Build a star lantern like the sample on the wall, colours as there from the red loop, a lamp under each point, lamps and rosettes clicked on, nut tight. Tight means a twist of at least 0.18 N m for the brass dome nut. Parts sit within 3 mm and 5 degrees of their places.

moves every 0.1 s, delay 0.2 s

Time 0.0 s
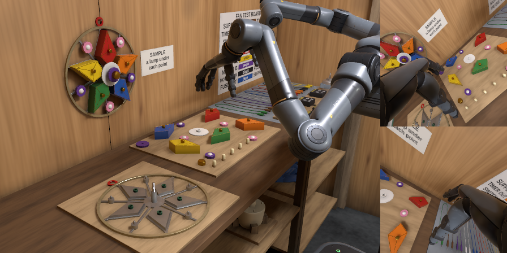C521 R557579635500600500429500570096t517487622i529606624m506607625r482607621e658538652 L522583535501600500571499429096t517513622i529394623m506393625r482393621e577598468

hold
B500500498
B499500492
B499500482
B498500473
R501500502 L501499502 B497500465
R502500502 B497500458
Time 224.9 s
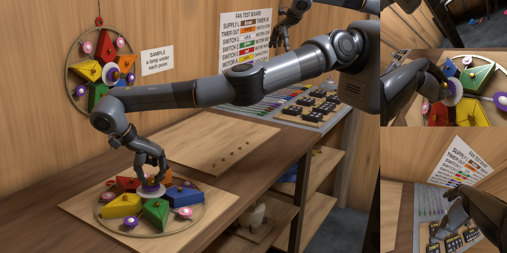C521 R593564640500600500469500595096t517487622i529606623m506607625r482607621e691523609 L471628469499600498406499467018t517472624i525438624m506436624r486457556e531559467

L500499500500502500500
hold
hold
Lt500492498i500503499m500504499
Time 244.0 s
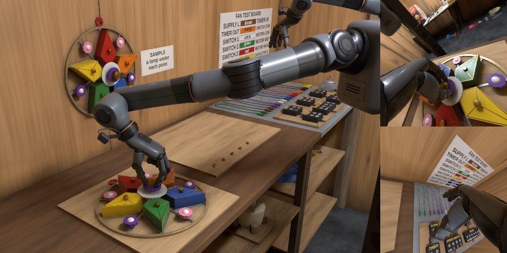C521 R594564640500600500469500595096t517487622i529606623m506607625r482607621e691523609 L471628469500600499400500506021t517471623i525434624m506434624r486458557e530556468

Lt500501500i500499500m500499500
L500497500t500501500i500499500m500499500
L501496500500497500500t500502500i500498500m500498500
L501498500500479500500t500503500i500497500m500498500
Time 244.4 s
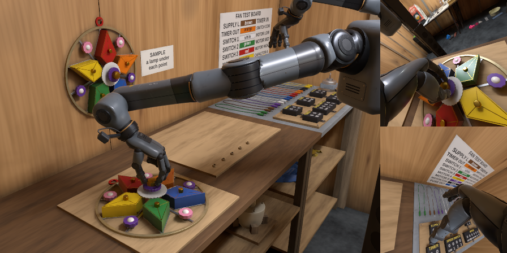C521 R593564640500600500469500595096t517487622i529606623m506607625r482607621e691523609 L471628469500600499400500506023t517472623i525433624m506432625r486458557e530556468

L501501499500459501500i500498500r500500501
L501502499500449501500t500503500r500501505e508499485
L502500499500446500500i500499500r500501505
L502499500500445501500r500501505
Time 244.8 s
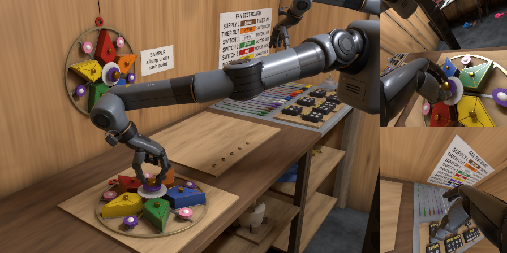C521 R593564640500600500469500595096t517487622i529606623m506607625r482607621e691523609 L471627469499600498406499465028t517475623i526431624m506430625r487458557e531557467

L502499500501445501500r500501505
L502499500501445501500t500501500r500501504e543500454
L501499500501446501500e554516457
L500498500501446502500r500500502e559531465
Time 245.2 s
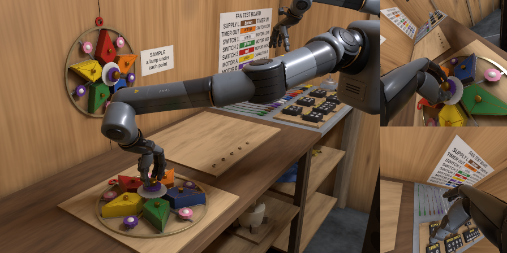C521 R594564640500600500469500595096t517487622i529606623m506607625r482607621e691523609 L472628469500600497462498408030t517476623i526430624m506430625r487460564e540554451

L500499500500445502500r500500501e560542477
L501499500500445502500e556547490
L501499501500446502500e551551503
L500499501500445502500e540544510
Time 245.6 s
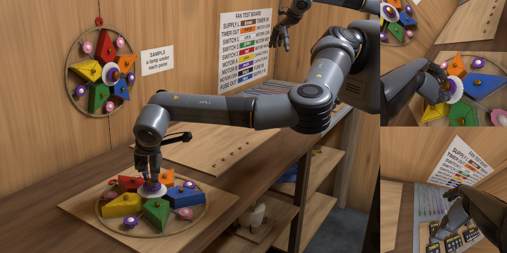C521 R594564640500600500469500595096t517487622i529606623m506607625r482607621e691523609 L472628469501600497541497409031t517477623i526430624m506430625r487460567e563565436

L499500502500445502500
L500500502499446502500e518534519
L500500503499447502500
L499500503499446502500
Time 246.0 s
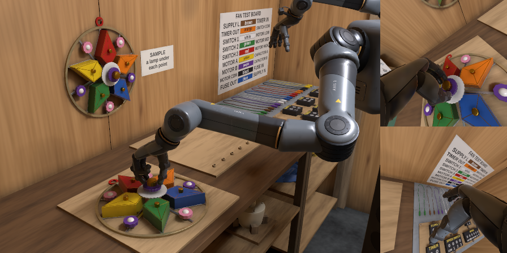C521 R594564640500600500469500595096t517487622i529606623m506607625r482607621e691523609 L472627469501600499591498459031t517477623i526429624m506430625r487460567e580583438

L499500502499445502500
L499500502499445501500
L499501502499446500500t500499500i500501500m500503499
L499500502499446500500t500493500i499507500m500506499e462512540
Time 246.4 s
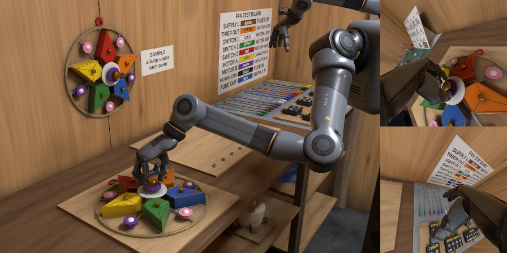C521 R594564640500600500469500595096t517487622i529606623m506607625r482607621e691523609 L472627470500600499592500538031t517477623i526429624m506430625r487460567e579598451

L500500502498448500500t500490500i499510500m500505500
L500500501498466500500t500494500i500505500m500504500
L500501501t501502500i500499500m500504500
L501501500t501497499i500503499m500501499
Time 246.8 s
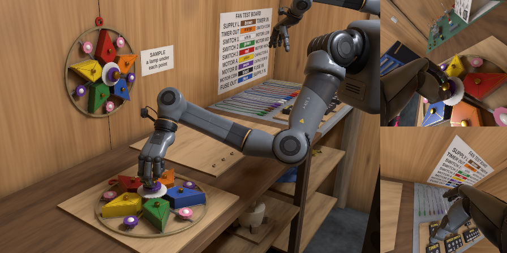C521 R594564640500600500469500595096t517487622i529606623m506607625r482607621e691523609 L472628470499600499537501593022t516473624i525435625m506435624r487460567e565604469

L501500500500503500500t501492498i500506499m500502499r500500498
L500500500500520499500t500490498m500502499r500500497
L500500500499541499500t500491498e530495465
L502499500500553500500r500500497
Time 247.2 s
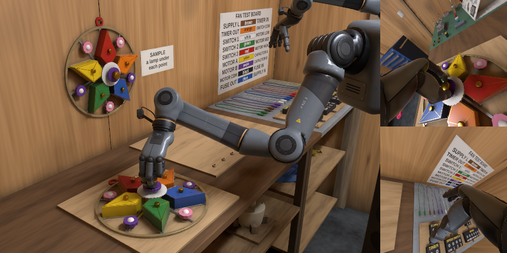C521 R594564640500600500469500595096t517487622i529606623m506607625r482607621e691523609 L472628470499600499528502596021t517473624i525435625m506436624r487460566e563605472

L502499500500555500500t501490498i500505498m500503499r500500497
L501499499500555499500i499507498m500504499r500500497e531477460
L501499499500555499500t500489498r500500497
L501499499501555500500t500490497
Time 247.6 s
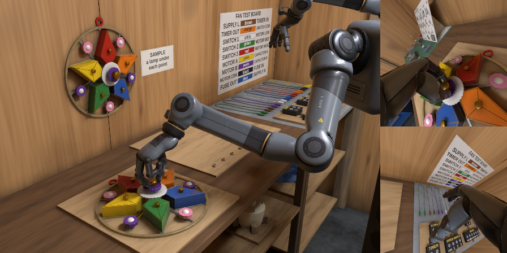C521 R594564640500600500469500595096t517487622i529606623m506607625r482607621e691523609 L472628470500600498588501547020t517471623i525435625m506436624r487460562e576601456

L501499499501554500500m500504498r500499497
L501500499501554499500
L501500498500554499500e482465482
L501499498500554499500r500499499e473481496
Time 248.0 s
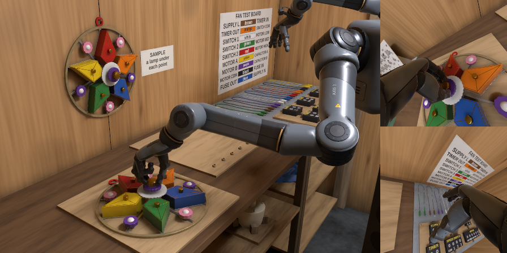C521 R594564640500600500469500595096t517487622i529606623m506607625r482607621e691523609 L472629470500600497598499478019t517471623i525435625m506436624r487459559e582587440

L500499498501554499500e464496510
L500499499501555499500
L500499500501555499500
L499499500500555499500
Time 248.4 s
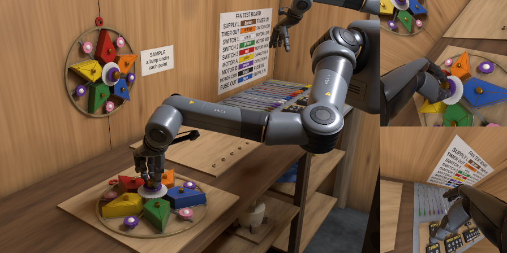C521 R594564640500600500469500595096t517487622i529606623m506607625r482607621e691523609 L473629470500600498543498410019t517471623i525435625m506436624r487458557e570578438

L499499500500556499500
L499499500500555499500e449477533
L499499500499555498500e453474537
L499499500499555499500e458473537
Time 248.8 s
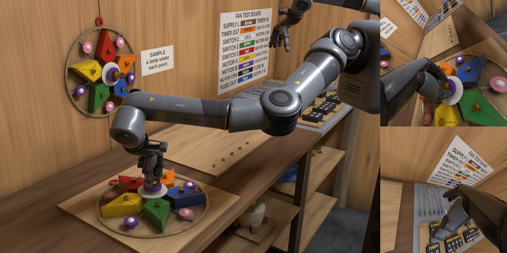C521 R594564640500600500469500595096t517487622i529606623m506607625r482607621e691523609 L472629469499600498473498404019t517471623i525435625m506436624r487458557e550572448

L498498500499555499500t499490498r500499499e469476534
L498498499499555499500e479482527
L497498500500553500500e489483514
L498498500500537500500
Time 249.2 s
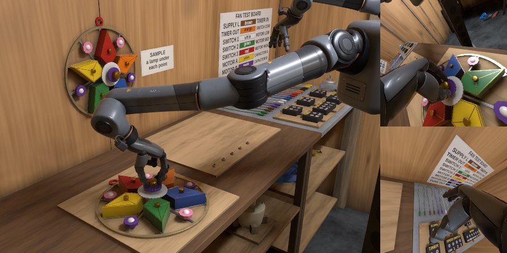C521 R594564640500600500469500595096t517487622i529606623m506607625r482607621e691523609 L472629469500600498407499463019t516471623i525435625m506436624r486457556e533561464

L500498500499515499500
Lt500492498m500503499
Lt500493498i500505498
Lt500494499i500504499m500502500
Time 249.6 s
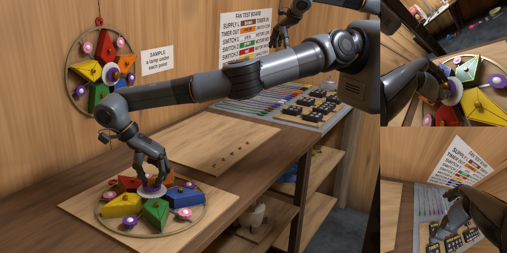C521 R593564640500600500469500595096t517487622i529606623m506607625r482607621e691523609 L472629469500600498400500505019t515472623i525436625m506436624r486457556e530557468

Lt500497500i500502500m500501500
Lt501500500i500500501m500500499
L500497500t500501500i500499500m500499500
L500496500500499500500t500502500i500498500m500498500
L501497499500482501500t500502500i500498500m500498500
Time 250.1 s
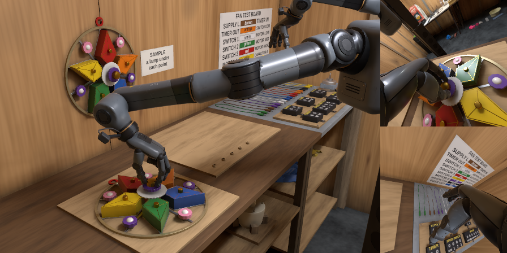C521 R593564640500600500469500595096t517487622i529606623m506607625r482607621e691523609 L471628469500600498400500505022t516473624i525435626m506435624r486457556e530557468

L501499499500460501500t500504500i500495500m500496500r500500501e502499496
L501500499501448501500t501503500i500496499m500497500r500501505
L501500499501446501500
L502500498501446501500m500499500r500501505
